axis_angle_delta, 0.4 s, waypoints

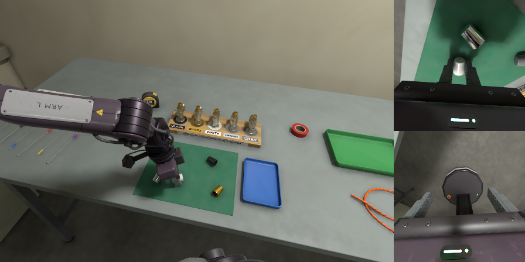R 375 11 213, 0 0 -100, 0 -100 0, 110. L 500 362 20, 25 -8 -97, 29 96 0, 22. Camera 352 25 568, 38 61 -69, 87 -49 4

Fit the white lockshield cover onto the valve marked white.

right position: 0.0 0.0 0.0; rotation: 0.79 -0.61 0.04 0.1
left position: 2.4 1.4 5.6; rotation: 0.38 -0.42 -0.82 27.0; gripper: 1.9
